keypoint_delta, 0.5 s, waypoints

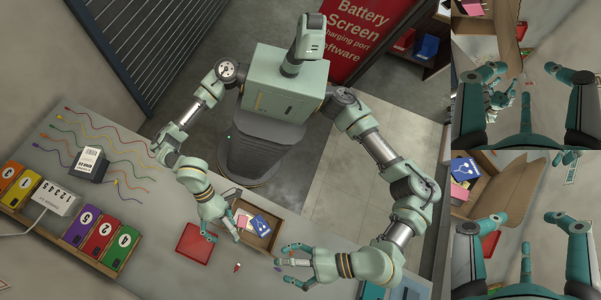R 27 699 -44, 42 58 -70, -37 -59 -72, 70, tips 0 -43 146, 37 21 147, -37 22 147. L 202 700 -131, -81 58 -8, 22 19 -96, 70, tips 0 43 147, 37 -21 146, -37 -21 146. Base. Camera 1857, 3 95 32, 100 -3 0

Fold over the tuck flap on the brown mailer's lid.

R504556477497505502505492497t500500500i500500500m500500500 L479556490496494494502503506t500500500i500499500m500499500 B500500500
